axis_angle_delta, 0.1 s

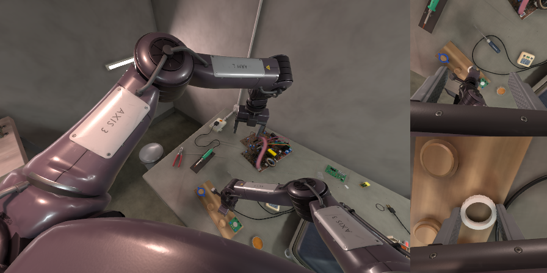R 345 -41 22, 0 0 -100, 95 -31 0, 48. L 559 -50 470, -1 0 -100, 5 -100 0, 85. Base. Head 15 50. Camera 131 19 914, 62 17 -77, 26 -97 0

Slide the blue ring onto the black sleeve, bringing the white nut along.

right position: 0.0 0.0 0.4; rotation: 0.43 0.90 -0.04 0.1; gripper: 4.3
left position: 0.0 0.0 0.0; rotation: 0.83 -0.56 0.06 0.1
base: 0.0 0.0 0.0
